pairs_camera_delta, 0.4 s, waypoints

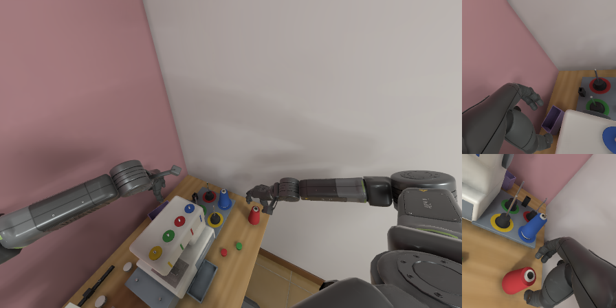R 118 238 714, 0 76 64, -75 -42 51, 60, tips 15 9 124, 23 84 125, 6 84 126, -10 41 66, -22 39 59. L -264 143 579, 0 77 64, 33 60 -73, 52, tips 15 -13 124, 24 -81 126, 6 -81 125, -10 -40 66, -21 -39 59. Base. Camera 778, 0 -77 -64

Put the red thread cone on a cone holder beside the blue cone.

R: position x=+0 y=+20 z=+16 grip=-11 thumb thumb_x=+0 thumb_y=+5 thumb_z=+0 index index_x=+0 index_y=-5 index_z=+0 middle middle_x=+0 middle_y=-5 middle_z=+0 ring ring_x=+0 ring_y=+0 ring_z=+0 little little_x=+0 little_y=+0 little_z=+0 | L: position x=+0 y=+0 z=+0 grip=+1 thumb thumb_x=+0 thumb_y=+0 thumb_z=+0 index index_x=+0 index_y=-1 index_z=+0 middle middle_x=+0 middle_y=+0 middle_z=+0 ring ring_x=+0 ring_y=+0 ring_z=+0 little little_x=+0 little_y=+0 little_z=+0 | base forward=+0 left=+0 turn_left=+0.0
